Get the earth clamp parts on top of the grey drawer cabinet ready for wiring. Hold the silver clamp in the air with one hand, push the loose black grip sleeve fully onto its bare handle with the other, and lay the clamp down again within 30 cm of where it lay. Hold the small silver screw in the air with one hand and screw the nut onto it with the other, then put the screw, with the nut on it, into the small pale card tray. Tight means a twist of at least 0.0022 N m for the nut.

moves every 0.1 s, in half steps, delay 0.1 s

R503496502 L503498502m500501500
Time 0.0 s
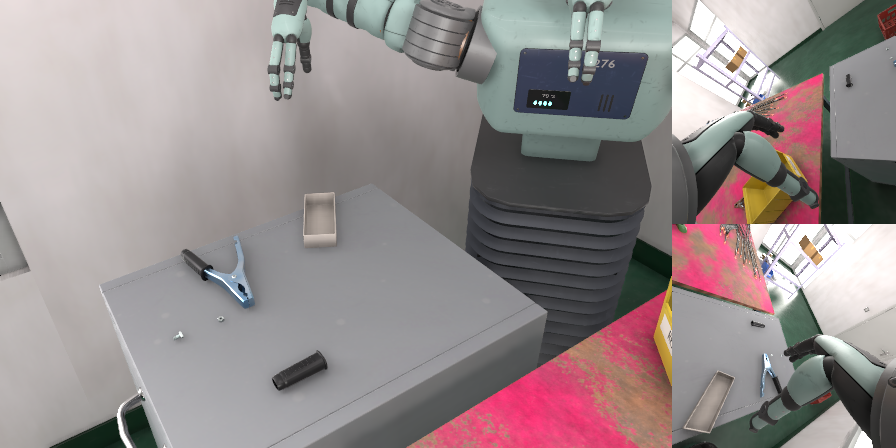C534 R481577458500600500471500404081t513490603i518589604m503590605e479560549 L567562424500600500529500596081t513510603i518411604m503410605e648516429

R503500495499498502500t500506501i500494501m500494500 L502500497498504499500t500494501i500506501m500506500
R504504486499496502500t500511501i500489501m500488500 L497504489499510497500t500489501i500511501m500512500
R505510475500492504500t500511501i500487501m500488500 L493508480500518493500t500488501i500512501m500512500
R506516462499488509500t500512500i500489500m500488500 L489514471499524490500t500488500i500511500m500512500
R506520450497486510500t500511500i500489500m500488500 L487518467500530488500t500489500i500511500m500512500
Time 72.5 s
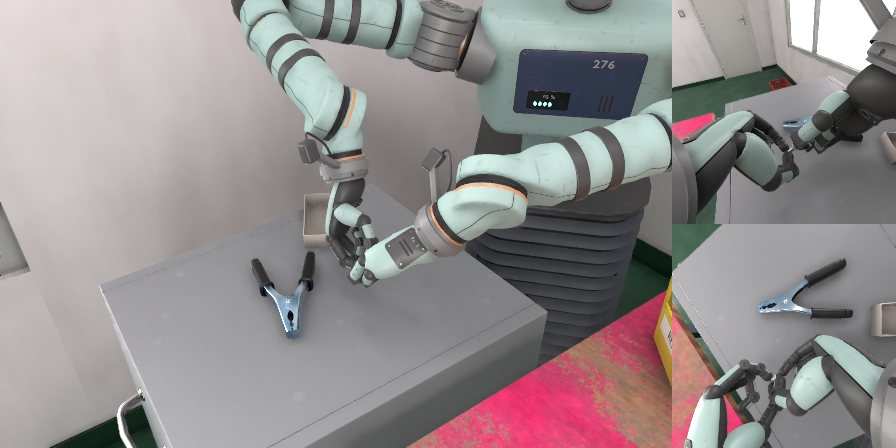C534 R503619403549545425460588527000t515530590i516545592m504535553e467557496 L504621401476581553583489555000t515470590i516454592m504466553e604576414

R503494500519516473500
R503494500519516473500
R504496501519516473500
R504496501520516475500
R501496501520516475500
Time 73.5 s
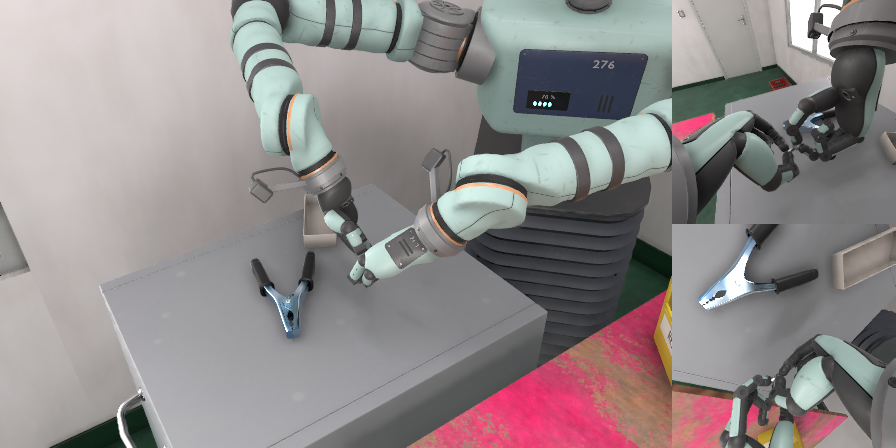C534 R504619403549548427518576562000t515530590i516546592m504535553e468560491 L504621401476581553583489555000t515470590i516454592m504466553e604576414

R503494500519516473500
R501494501517516475500
R501496501510510485500
hold
hold
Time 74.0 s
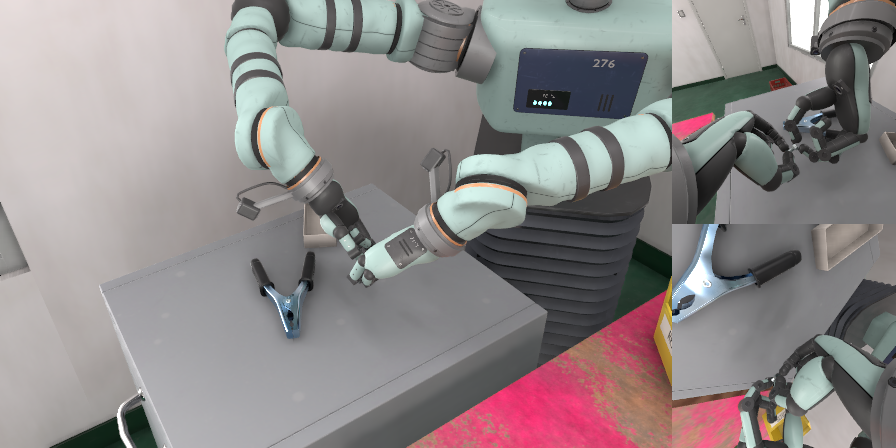C534 R504619403549548427540561568000t515530590i516546592m504535553e468561489 L504621401476581553583489555000t515470590i516454592m504466553e604576414

Rt501504498i501496498m500499501
Rt500502499i500498499m500499500
Rt500499500i500501500m500501500
Rt500498500m500501499
Rt500497500i500503500
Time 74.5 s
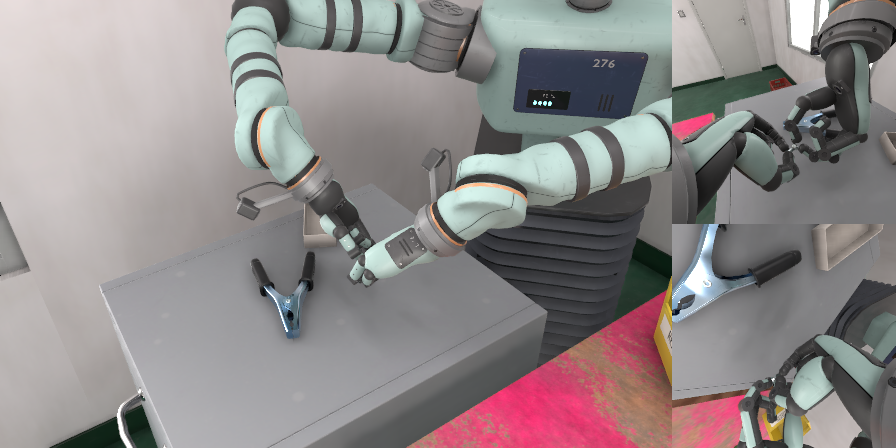C534 R504619403549548427540561568000t515530590i516546592m504535553e468561489 L504621401476581553583489555000t515470591i516454592m504466553e604576414

Rt500497500i500503500
Rt500495500i499507500m500500502
Rt500497501m501500505
Rm501501507
Rm501501506
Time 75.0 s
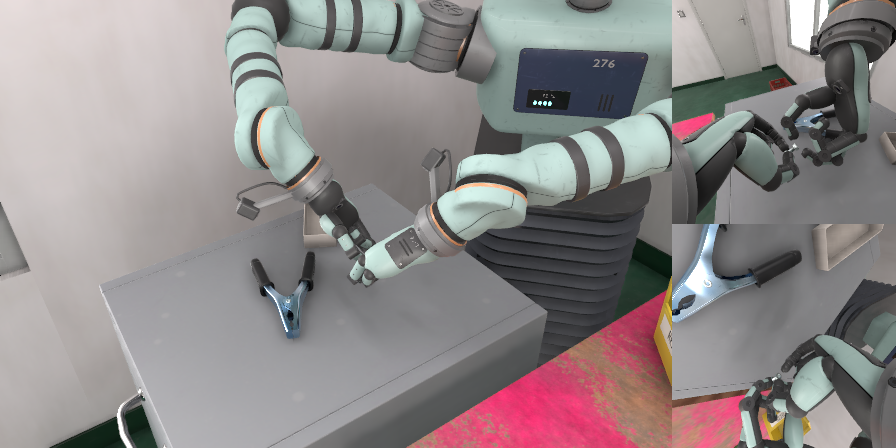C534 R504619403549548427540561568007t515525590i515553592m505535556e468561489 L504621401476581553583489555000t515470591i516454592m504466553e604576414

Rm500501504
Rm500501503
hold
hold
R498492510t499495500i499505499
R493488518t499489500i499511500
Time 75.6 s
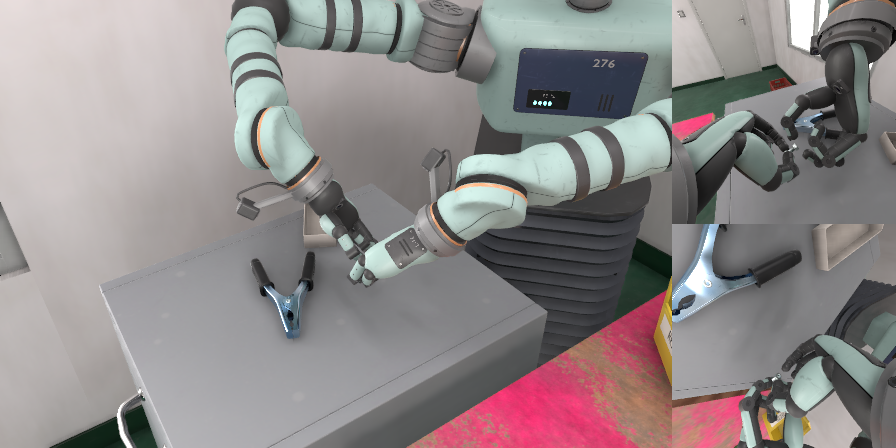C534 R503618403549548427540561568008t515524591i515554592m505536562e468561489 L504621401476581553583489555000t515470591i516454592m504466553e604576414

R490486521494500503500t497487501i498515500
R488486520486498505500t499484506i499517507
R493488513476496507500t499485510i499513510
R496490504470496509500
R496492501467496509500i500504503
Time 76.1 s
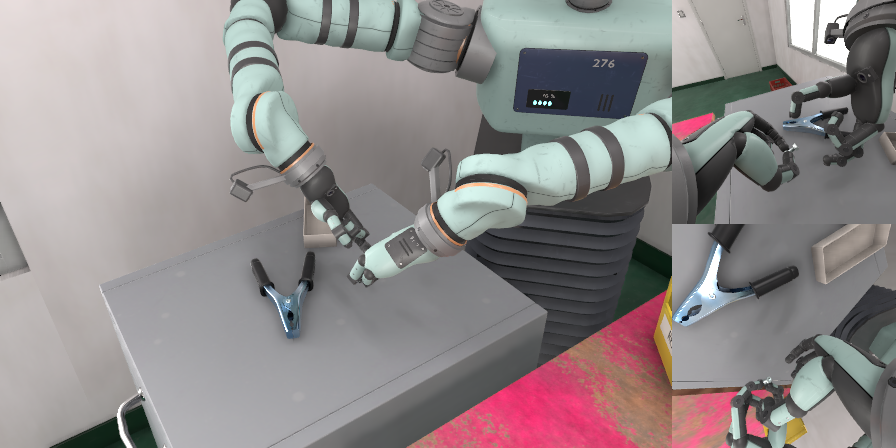C534 R500616407548540422536572559040t513504599i512576600m505537562e466561497 L504621401476581553583489555000t515470591i516454592m504466553e604576414

R497494503467496509500t500498501
R499492501467496509500i500501500
R499492501467496509500
R499494501467496509500
R497492500466496511500
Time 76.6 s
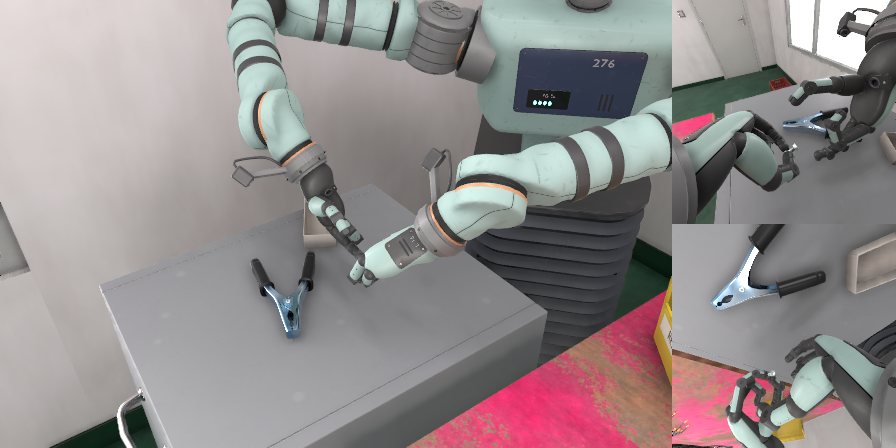C534 R499614407549519415527590535045t513500601i512579602m505537562e466561505 L504621401476581553583489555000t515470591i516454592m504466553e604576414

R497492500464496509500
R499494501466496508500
R499492501469496508500
R497492500470496509500
R500494500477498508500
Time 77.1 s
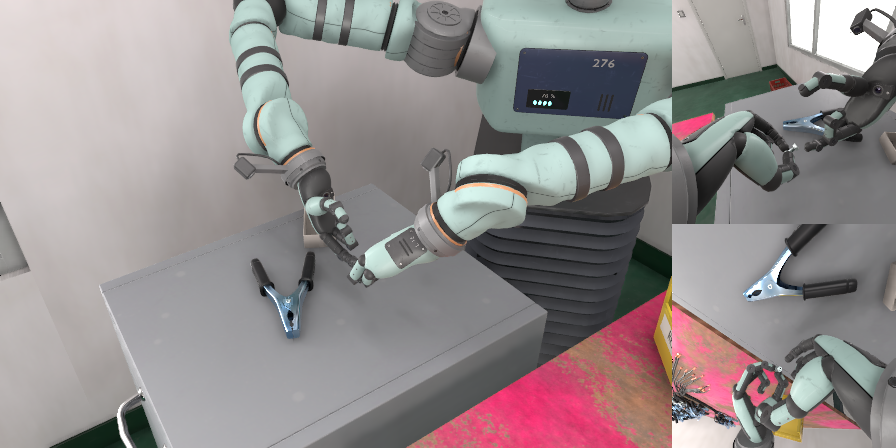C534 R498612406552496415518598506045t513500601i512578602m505537562e465562511 L504621401476581553583489555000t515470591i516454592m504466553e604576414

R500496500486498505500
hold
R501496501497500500500
hold
hold
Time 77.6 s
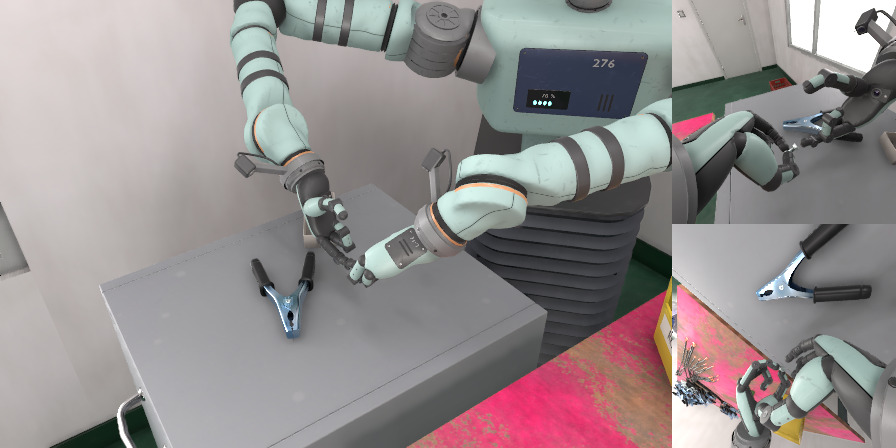C534 R497612406553489416515599497045t513500601i512578602m505537562e465563512 L504621401476581553583489555000t515470591i516454592m504466553e604576414

R507496499
R510498493
R510500490
R509498492
R507496496
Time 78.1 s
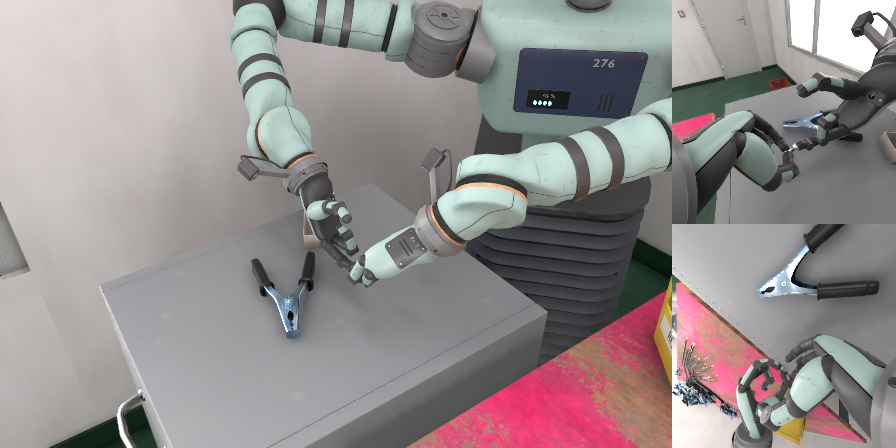C534 R499612404553489416515599497045t513500601i512578602m505537562e465564510 L504621401476581553583489555000t515470591i516454592m504466553e604576414

hold
hold
R503492497
R503488494
R507492499
R511500509
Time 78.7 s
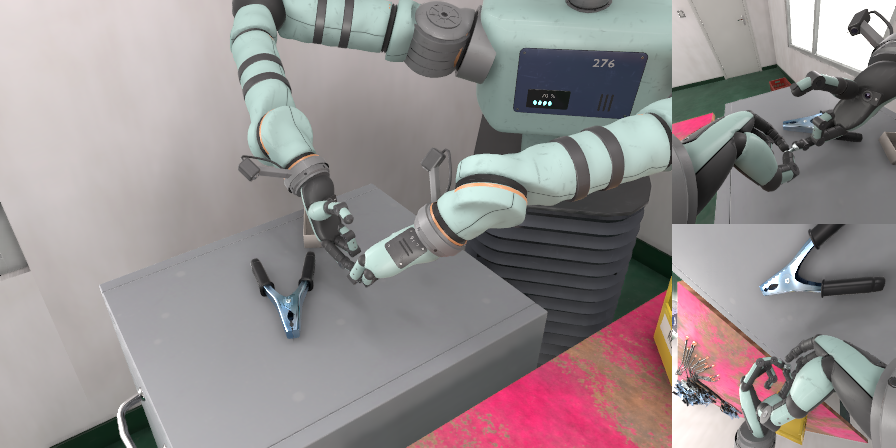C534 R499611403553489416515599497045t513500601i512578602m505537562e465564509 L504621401476581553583489555000t515470591i516454592m504466553e604576414

R514500512
R515494510
R515490507
R514490506
R507498504
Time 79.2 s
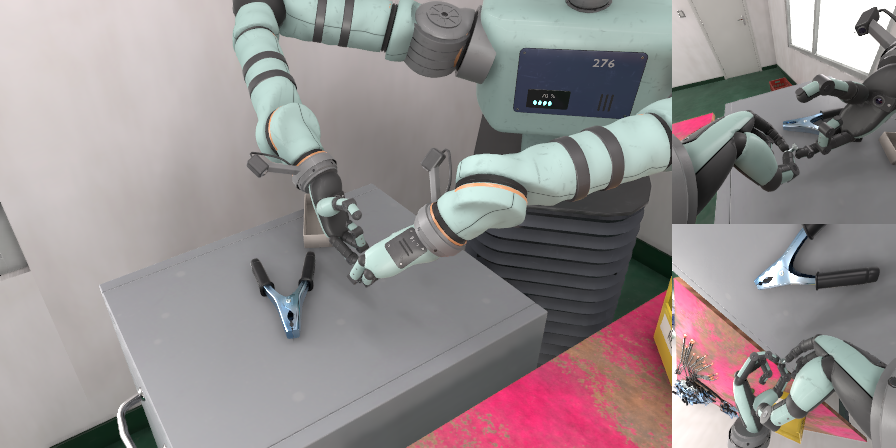C534 R502611405553489416515599497045t513500601i512579602m505537562e465563511 L504621401476581553583489555000t515470591i516454592m504466553e604576414

R497504503
R487504496
R480502488
R487494487
R497488491
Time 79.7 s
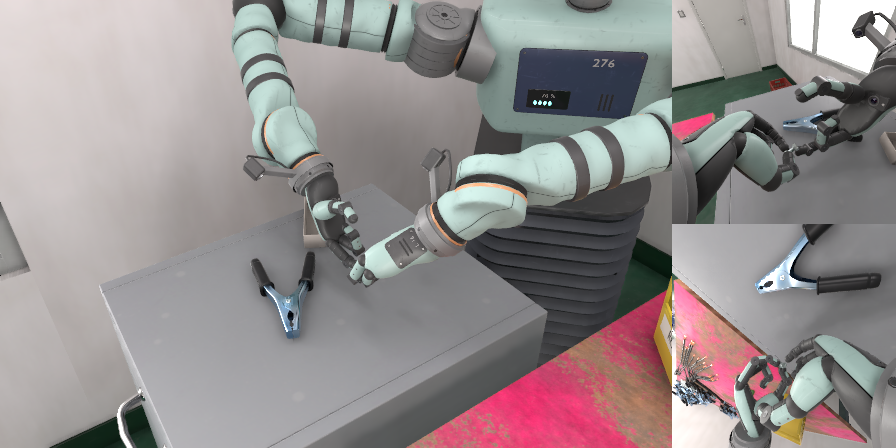C534 R500612404553489416515599497045t513500601i512579602m505537562e465564510 L504621401476581553583489555000t515470591i516454592m504466553e604576414

R507490502
R511496509
R514498512
R515496510
R515492507
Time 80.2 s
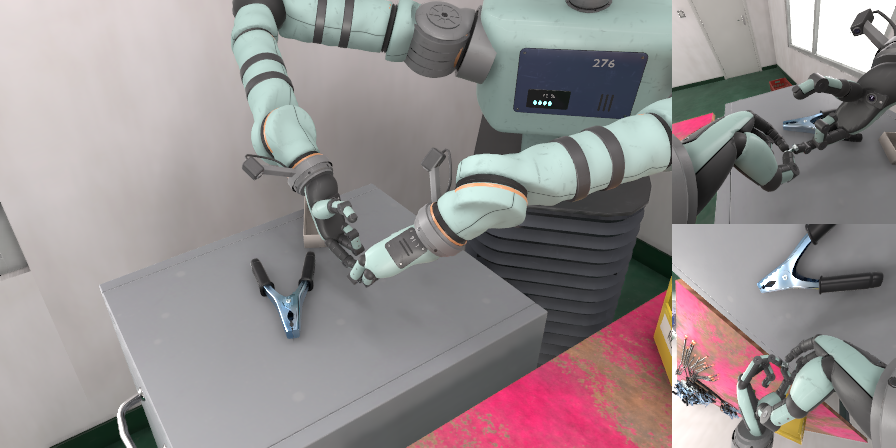C534 R500611404553489416515599497045t513500601i512579602m505537562e465564510 L504621401476581553583489555000t515470591i516454592m504466553e604576414

R513490504
R508498506
R499506504
R487506496
R480500488
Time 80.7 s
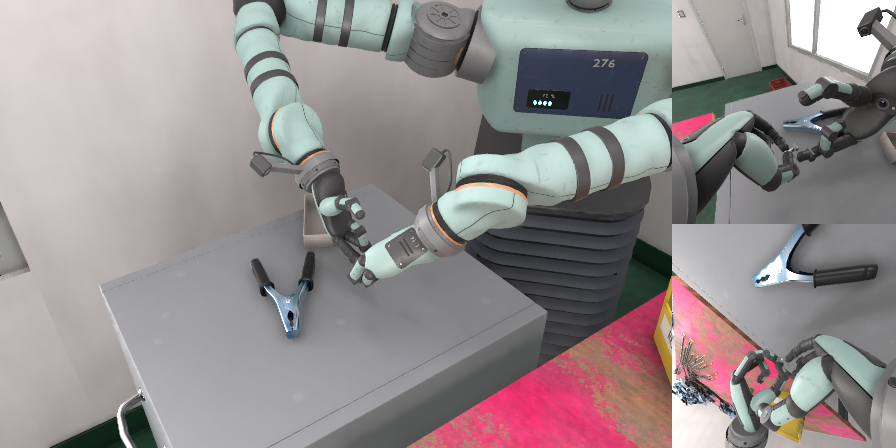C534 R502612406553489416515599497045t513500601i512579602m505537562e465563511 L504621401476581553583489555000t515470591i516454592m504466553e604576414

R487498490
hold
R501496501
hold
hold
R501492499
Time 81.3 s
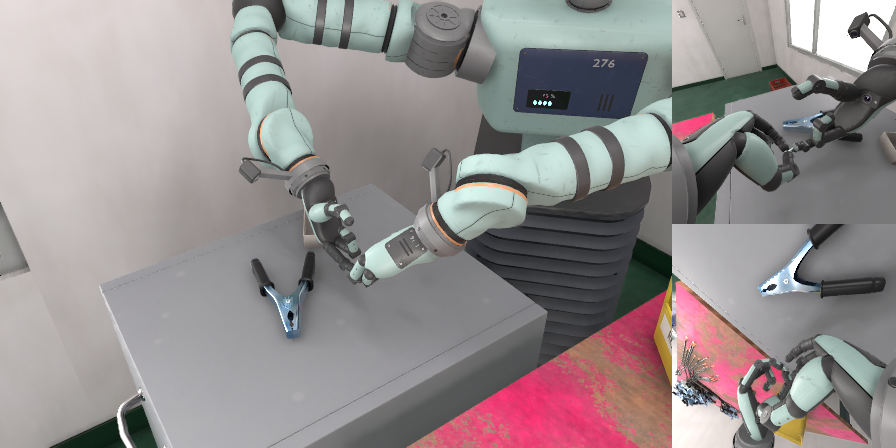C534 R499612404553489416515599497045t513500601i512579602m505537562e465564509 L504621401476581553583489555000t515470591i516454592m504466553e604576414

R503488497
R507492502
R511498509
R514498512
R514494509
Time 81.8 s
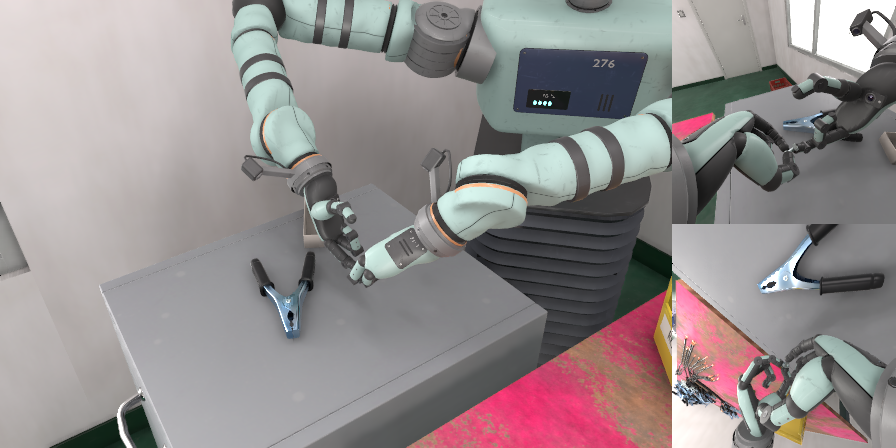C534 R500612404553489416515599497045t513500601i512579602m505537562e465564510 L504621401476581553583489555000t515470591i516454592m504466553e604576414

R515490507
R514490506
R507498504
R500506503
R489504494
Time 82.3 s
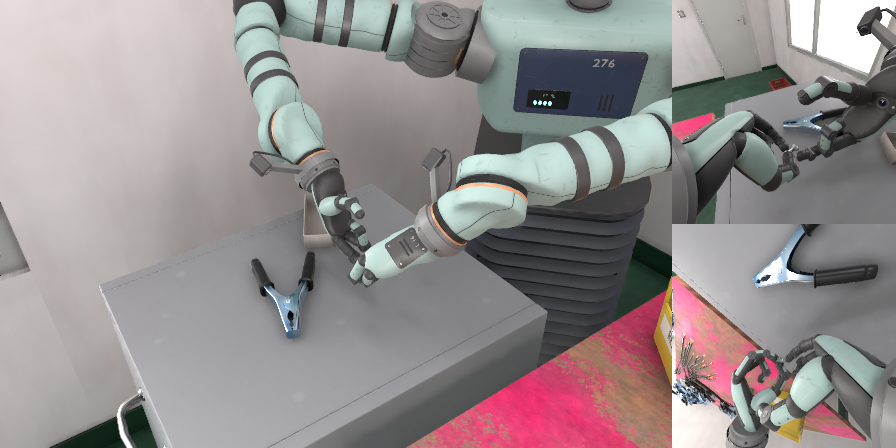C534 R502612405553489416515599497045t513500601i512579602m505537562e465563511 L504621401476581553583489555000t515470591i516454592m504466553e604576414

R480500488
R486494488
R497488491
R507490502
R511498509
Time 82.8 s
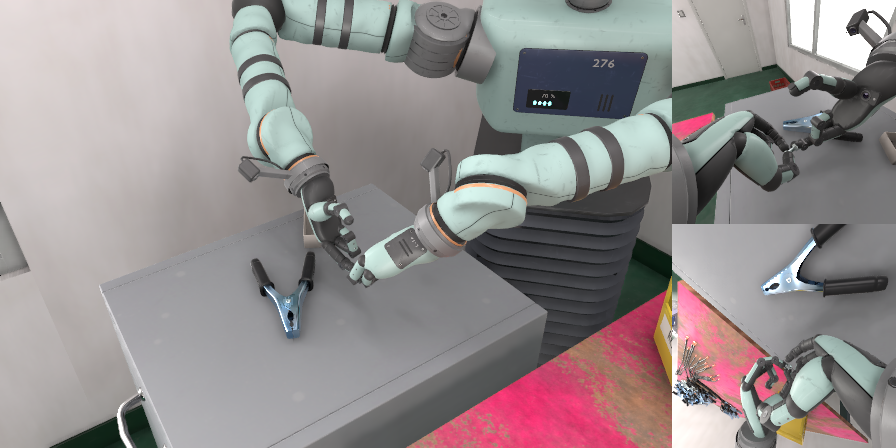C534 R499611403553489416515599497045t513500601i512579602m505537562e465564509 L504621401476581553583489555000t515470591i516454592m504466553e604576414

R513500510
R513496510
R514492509
R514490506
R508496506
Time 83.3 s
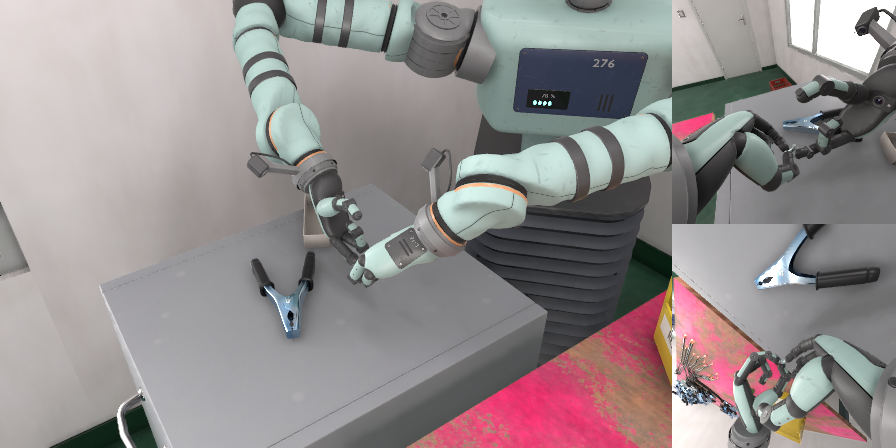C534 R502611405553489416515599497045t513500601i512579602m505537562e465564510 L504621401476581553583489555000t515470591i516454592m504466553e604576414

R501504504
R489506494
R480502486e499504482
R487492487e500498483
R497486491
